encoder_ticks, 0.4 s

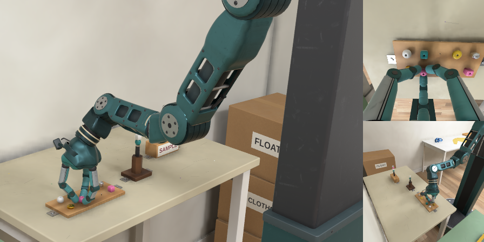R joints 3 22 66 38 -74 106, 528 42 29, 0 0 -100, -43 -90 0, 12, tips 0 -14 152, 12 7 152, -13 8 152. Torso joints 776. Base. Camera -578 921 740, 63 -71 -33, -73 -68 7
2082,2295,2798,2480,1206,3258,12,0,-14,152,12,7,152,-13,8,152,776,0,0,2048

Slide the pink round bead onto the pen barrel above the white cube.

2100,2289,2908,2466,1126,3326,0,0,-6,148,1,1,146,-3,1,147,776,0,0,2048
